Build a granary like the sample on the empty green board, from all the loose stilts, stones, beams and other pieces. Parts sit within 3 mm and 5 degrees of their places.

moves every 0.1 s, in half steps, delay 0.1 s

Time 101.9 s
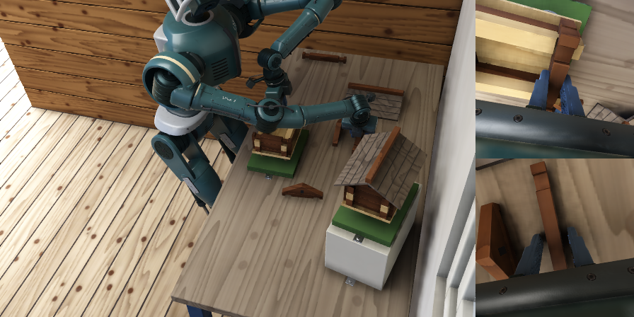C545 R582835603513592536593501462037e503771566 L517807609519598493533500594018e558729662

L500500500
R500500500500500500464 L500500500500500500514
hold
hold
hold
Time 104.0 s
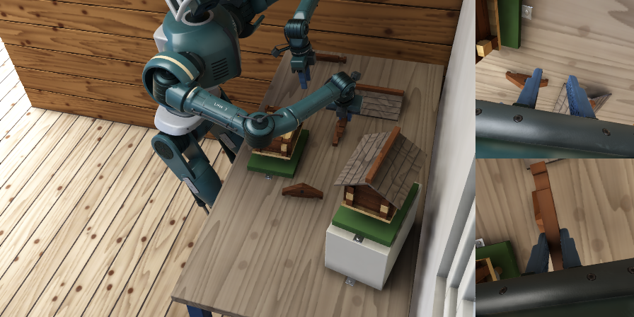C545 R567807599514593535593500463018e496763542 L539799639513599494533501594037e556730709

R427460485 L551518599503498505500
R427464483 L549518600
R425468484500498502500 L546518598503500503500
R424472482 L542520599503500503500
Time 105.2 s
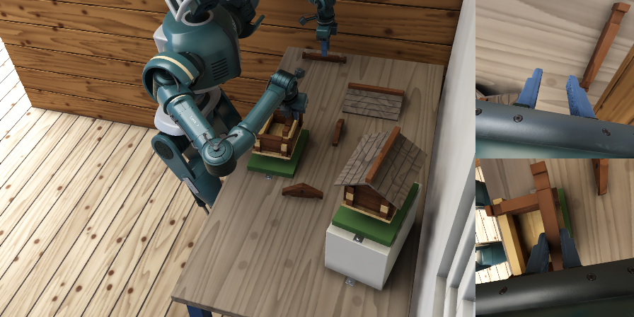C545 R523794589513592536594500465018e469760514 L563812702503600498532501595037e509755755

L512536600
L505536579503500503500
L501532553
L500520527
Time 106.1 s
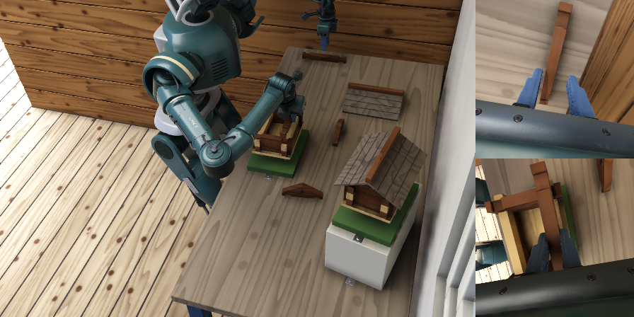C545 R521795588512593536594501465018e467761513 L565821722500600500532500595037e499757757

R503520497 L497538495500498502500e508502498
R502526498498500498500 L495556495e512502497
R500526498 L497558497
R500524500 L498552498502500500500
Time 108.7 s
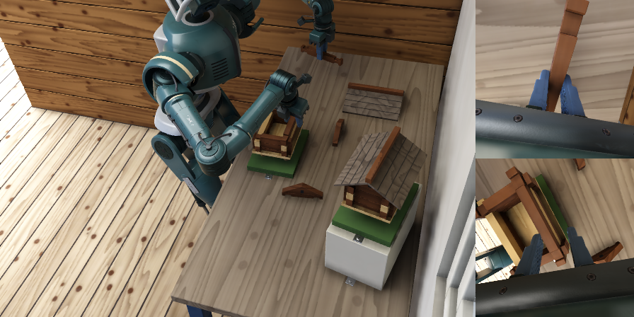C545 R524790577515595527580504440037e465756511 L557812692500600501565500576018e515750753

R508504453495530507500 L461462404500530502500
R508506451495530507500 L458462403500530500500e580466444
R508508451495530507500 L458464403498532500500e581460433
R509510455495528507500 L457466405498532500500e579454423
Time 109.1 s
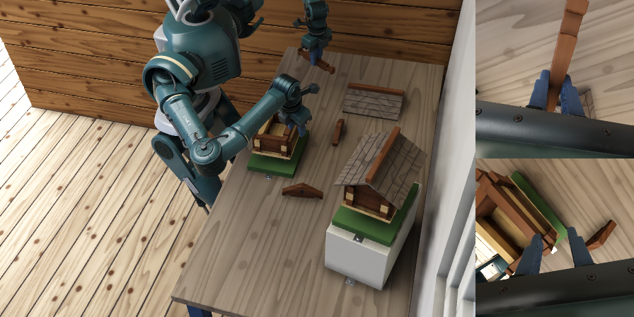C545 R526791567515597520564507424037e462755510 L549804671499600501580500560018e531745744

R509512455495528507500 L452468404498532500500e576450409
R509514455495530507500 L450468404498532500500e570450401
R507518456495530507500 L450470404498532502500
R505520458495530507500 L448472405498530502500
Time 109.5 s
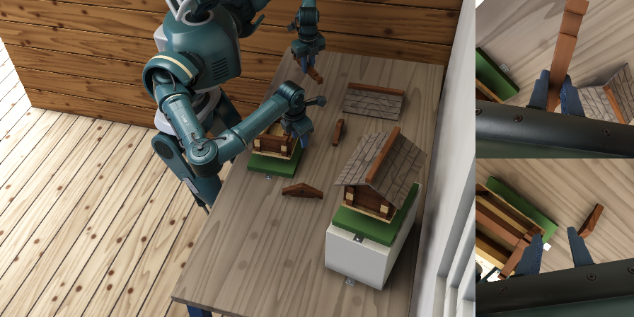C545 R527793558513598515546507412037e459755509 L539797652500600501592500539018e548735725

R505522458495530507500 L446474403498530500500
R506524460496530509500 L443476406498532500500
R506526462495530507500 L441478409498532500500e520464377
R505530466495530507500 L439480409498532500500e509468375
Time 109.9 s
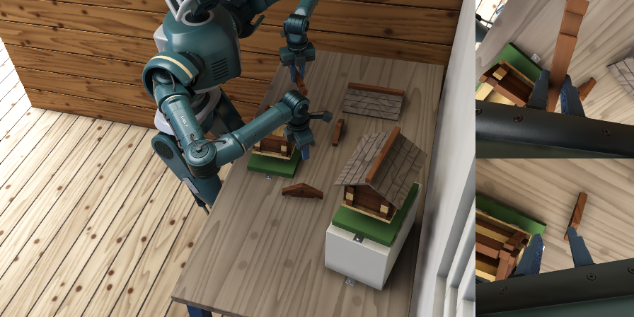C545 R528798549510599510526507404037e458755509 L528792632499600501598500518018e558727700

R503534469495530507500 L437484409498532500500e499476375
R502538473495528507500 L436490412498532502500e490486379
R503540477495528507500 L432494413498530502500
R502540483495528507500 L431504417498530500500
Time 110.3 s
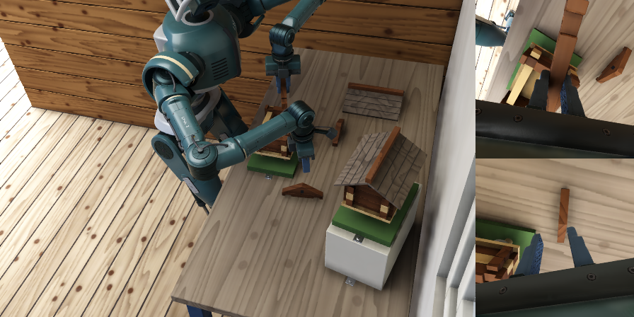C545 R529805542506600505504505400037e459757509 L516788613499600501600501495018e558722674

R501542487495528507500 L429520421498532500500
R500538492495526507500 L442536439498528500500
R499528496497520505500 L461544463498522500500
R500516500498512502500 L482538483498514500500
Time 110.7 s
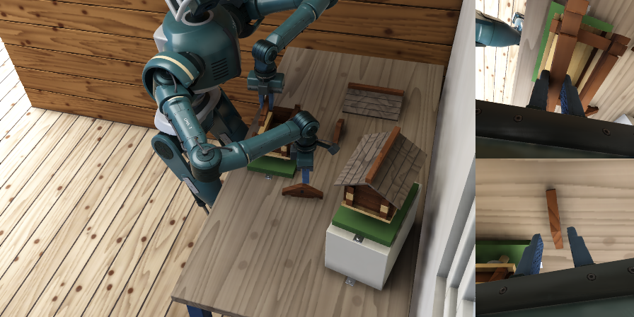C545 R529814539501600501484501401037e460760510 L502792598499600501596501473018e553723651

L495520495
R500502500
hold
hold
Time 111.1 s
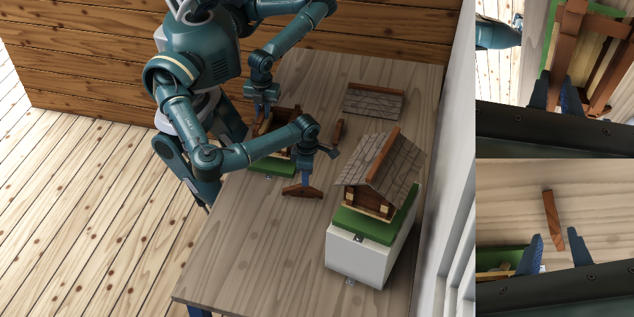C545 R530816539500600501478500402037e461761510 L499797595498600500594501467018e552726647

L505508505502500498500
L508518508501502496500
L506526507
L503528503
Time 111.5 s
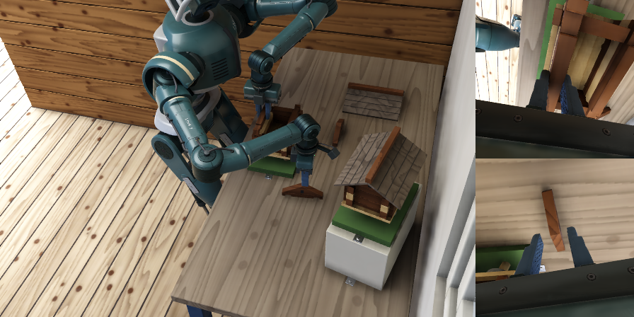C545 R529816539500600501479500402037e461761510 L500799596500600501594500467018e552727647

L500530502
L500526500
L500516500
hold
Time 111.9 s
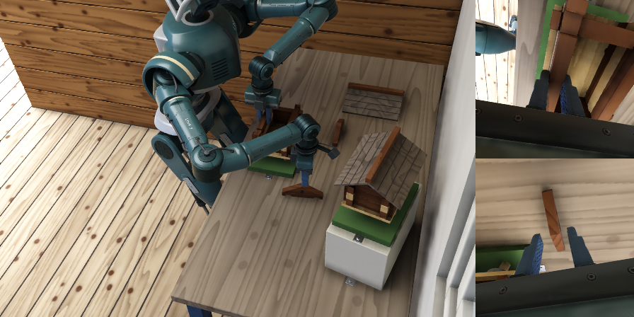C545 R529816539500600501479500402037e461761510 L500805597500600501594500466018e552730647

hold
L498502498
L498502498500498500500
hold
hold
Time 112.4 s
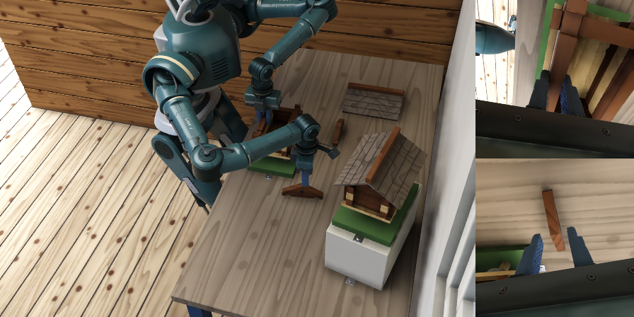C545 R529816539500600501479500402037e461761510 L500805597501600501594500467018e552730646

L500502500500500500514
hold
hold
hold
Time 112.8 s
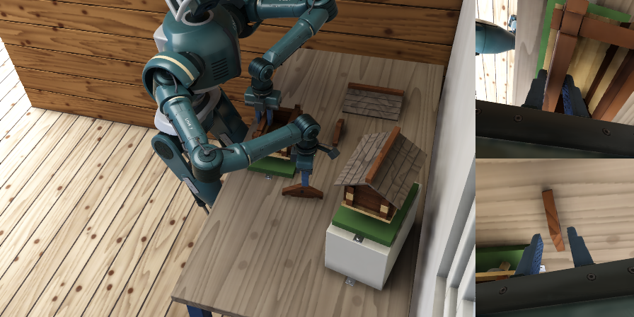C545 R529816539500600501479500402037e461761510 L500805597501600501594500467029e552730646

L500496500
L500478500
L504458499
L526450505
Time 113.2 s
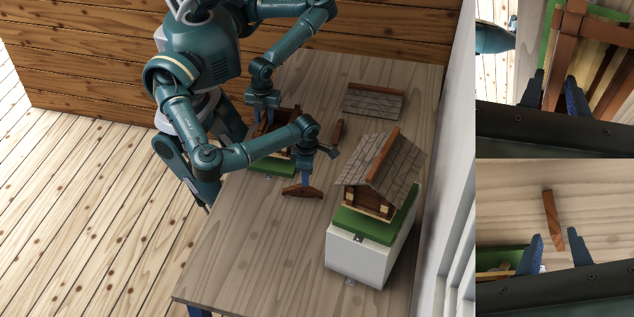C545 R529816539500600501479500402037e461761510 L500804597501600501594500467032e552729646

L554454511
L581464515
L596474516500500500505e525492574
L604482518
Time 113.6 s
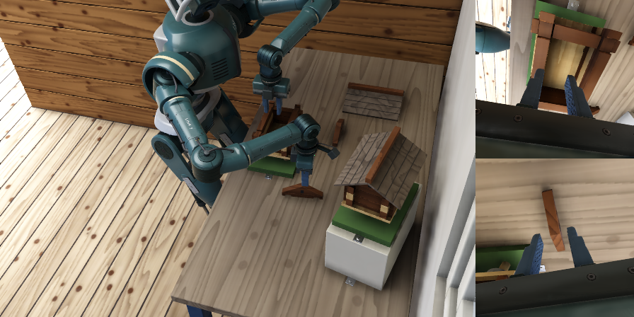C545 R529816539500600501479501402037e461761510 L510794598501600500594500467032e555725656

L605488520
L605496520
L605504520500498500500
L604514518
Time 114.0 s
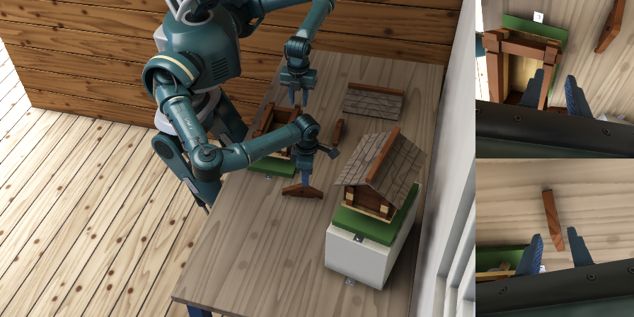C545 R529816539500600501479501402037e461761510 L531792602500600500594500467032e559727671

L600524519
L596540518
L585556516
L568574512
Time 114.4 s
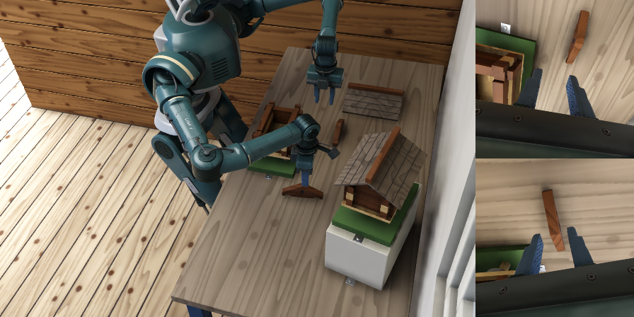C545 R529816539500600501479500402037e461761510 L552797606500600501595501468037e561732680

L549584508e505536503
L528578504
L511560502
L502534502
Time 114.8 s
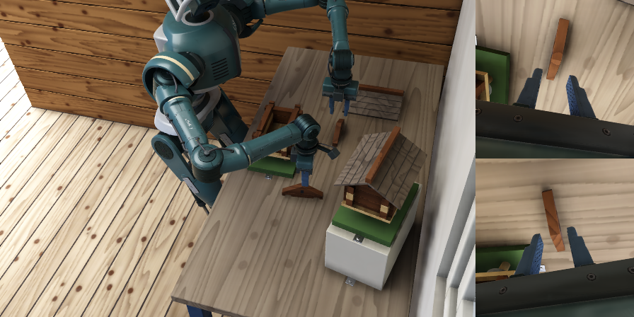C545 R529816539500600501479500402037e461761510 L563812608499600501595501468037e562740681

L500510500
hold
hold
hold
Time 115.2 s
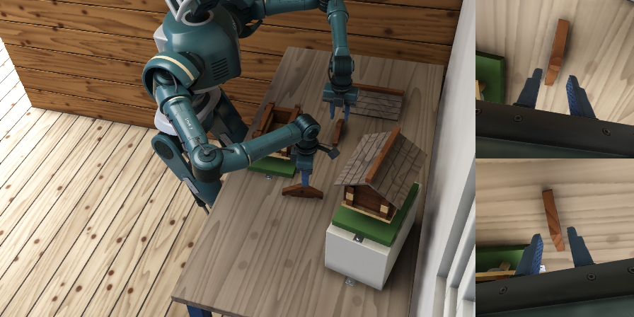C545 R529816539500600501479500402037e461761510 L563817609500600501595500468037e562742680

L502520508
L503544514
L503566514
L501572506
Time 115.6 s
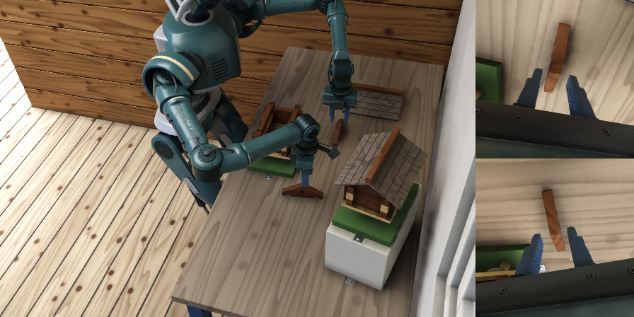C545 R529816539500600501479500402037e461761510 L564823610500600501595500468037e563744681

L500562502
L500542500
L500520500500500500500
hold
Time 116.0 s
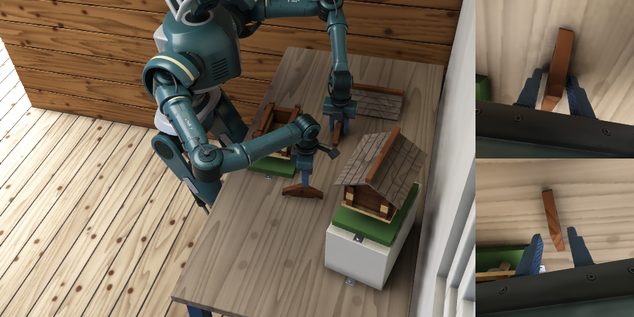C545 R529816539500600501479500402037e461761510 L564834611500600501595501468037e563750680

hold
L500500500500500500464
hold
hold
hold
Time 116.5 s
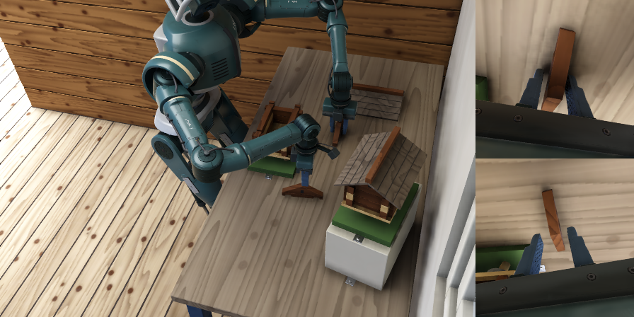C545 R529816539500600501479500402037e461761510 L564834611500600501595501468028e563751680

hold
hold
L500496500
L500482500500494500500
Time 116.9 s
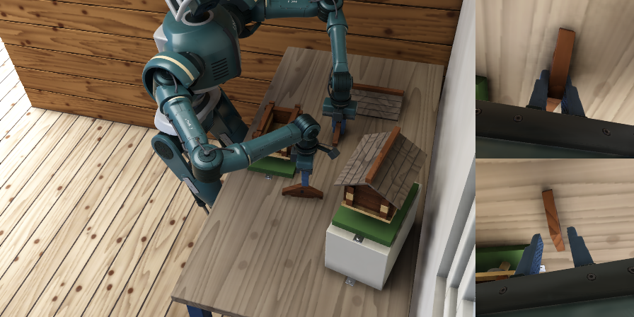C545 R529816539500600501479500402037e461761510 L564834611500600501595501468018e563751680

L500462500500486500500
L498446498500476500500
L496438499500468500500e500464508
L494434499500462500500e499462506
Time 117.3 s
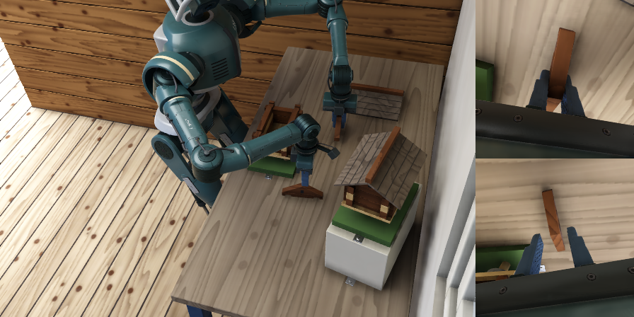C545 R529816539500600501479500402037e461761510 L563826611500600501598500480018e563748681

L492432500500460500500e498462511
L485432499500460500500
L480434500500460502500
L475436499500460502500
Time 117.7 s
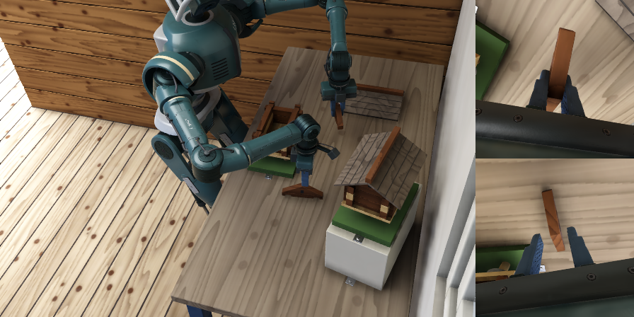C545 R529816539500600501479500402037e461761510 L561812611500600500600500508018e562740683

L471440498500460500500
L465444498502462500500
L459448499502462502500
L451452499500460502500
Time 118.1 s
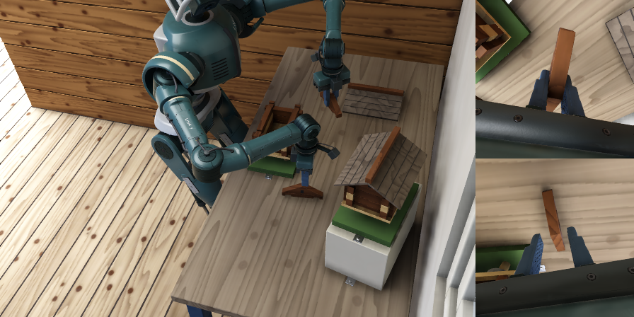C545 R529816539500600501479500402037e461761510 L555799610500600501593500536018e561734684

L445460500500460500500
L442466498500462500500
L438472497500462500500e491466486
L434480498500460502500e492472481
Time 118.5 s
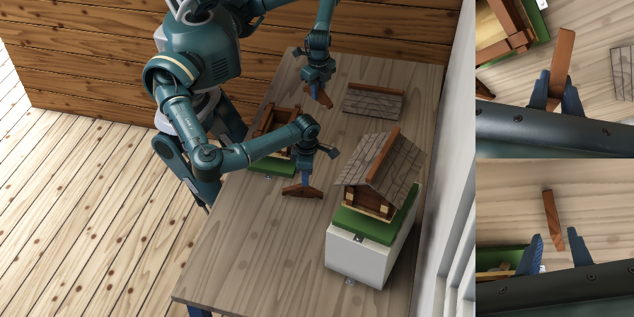C545 R529816539500600501479500402037e461761510 L543791610500600500579500561018e560728682

L434486498500460502500e491474479
L432490499500460502500e492478475
L432496499500460500500
L432502499500460500500
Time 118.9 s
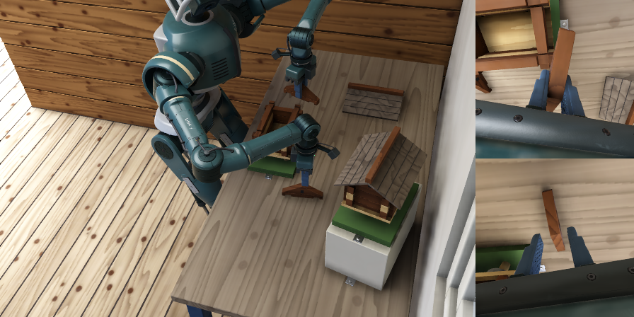C545 R529816539500600501479500402037e461761510 L529789610499600501559500581018e558722678

L436508500500462500500
L449512499500468500500
L465512499500476500500
L482508500500486502500
